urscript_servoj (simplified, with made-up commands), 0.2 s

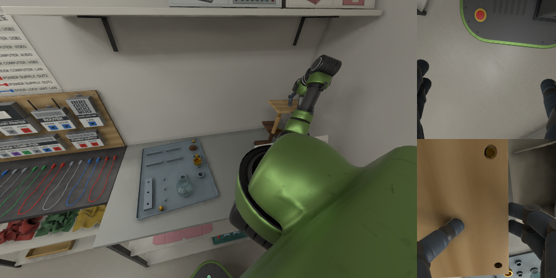R joints 82 67 73 25 -105 155, 218 -875 1122, 1 0 -100, -74 68 -1, 45, tips 0 -32 144, 12 30 146, -12 30 146. L joints 0 -55 130 0 -108 0, 73 220 619, 13 0 -99, -99 0 -13, 126, tips 0 75 145, 12 -74 147, -12 -74 147. Torso joints 478. Base. Head -47 41. Camera 88 -65 1492, 52 -55 -65, -73 -68 0
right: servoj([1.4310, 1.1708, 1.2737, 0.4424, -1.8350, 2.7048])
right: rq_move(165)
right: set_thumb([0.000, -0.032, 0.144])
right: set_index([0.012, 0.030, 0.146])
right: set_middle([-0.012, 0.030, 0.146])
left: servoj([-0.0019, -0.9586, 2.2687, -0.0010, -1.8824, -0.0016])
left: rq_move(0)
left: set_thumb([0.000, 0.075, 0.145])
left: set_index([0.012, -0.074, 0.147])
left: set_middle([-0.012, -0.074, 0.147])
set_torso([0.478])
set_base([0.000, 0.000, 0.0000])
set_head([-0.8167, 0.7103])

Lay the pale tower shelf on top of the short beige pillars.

right: servoj([1.4316, 1.1605, 1.2817, 0.4440, -1.8304, 2.7037])
right: rq_move(195)
right: set_thumb([0.000, -0.006, 0.136])
right: set_index([0.012, 0.009, 0.140])
right: set_middle([-0.012, 0.009, 0.140])
left: servoj([0.0004, -0.9586, 2.2684, -0.0022, -1.8821, -0.0040])
set_base([0.000, 0.000, 0.0004])
